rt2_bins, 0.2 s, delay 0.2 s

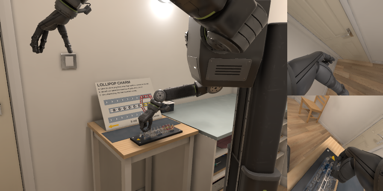R 297 -280 42, 0 0 -100, 77 64 0, 0, tips 14 36 92, 16 44 93, 6 38 53, -8 36 47, -18 35 43. L 568 71 461, 0 0 -100, -100 0 0, 81, tips 13 10 103, 18 -89 104, 3 -89 105, -11 -90 102, -24 -88 86. Base. Camera 238 682 466, 7 -97 -23, -100 -8 1

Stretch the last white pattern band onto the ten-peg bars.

0 127 129 128 128 128 128 255 128 128 128 128 128 128 128 128 128 128 128 128 128 128 128 128 128 128 128 128 128 0 128 128 128 128 128 128 128 128 128 128 128 128 128 128 128 128 128 128
